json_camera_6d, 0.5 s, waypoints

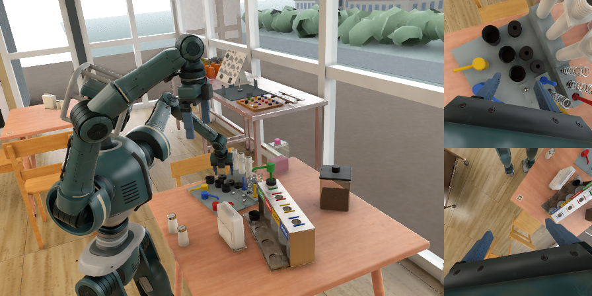R -63 -58 1033, 8 92 38, 30 -39 87, 110. L 11 124 1950, 11 72 69, 99 -2 -14, 70. Base. Camera 1804, -8 -92 -38
{"right": {"position": [-0.063, -0.058, 1.033], "rotation": [-0.950, -0.042, 0.310, 0.301, -0.391, 0.870], "gripper": 0.110}, "left": {"position": [0.011, 0.124, 1.950], "rotation": [0.083, -0.696, 0.714, 0.990, -0.022, -0.138], "gripper": 0.070}, "base": [0.000, 0.000, 0.000]}

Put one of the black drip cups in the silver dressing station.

{"right": {"position": [-0.063, -0.058, 1.033], "rotation": [-0.950, -0.042, 0.310, 0.302, -0.391, 0.870], "gripper": 0.110}, "left": {"position": [0.020, 0.186, 1.991], "rotation": [0.104, -0.701, 0.705, 0.986, -0.021, -0.166], "gripper": 0.070}, "base": [0.000, 0.000, 0.000]}
